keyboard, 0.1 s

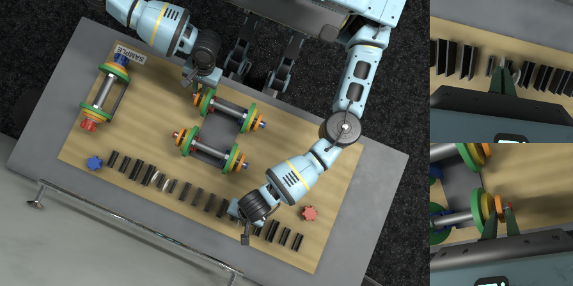R -59 1045 295, -14 94 -31, -91 0 41, 18. L 77 1097 -118, -11 96 -25, -92 0 40, 4. Base. Camera 1160, -1 99 12, 100 1 0

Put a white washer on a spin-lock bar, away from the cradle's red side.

R> a4 r9 s5 L> r7 w1 x4
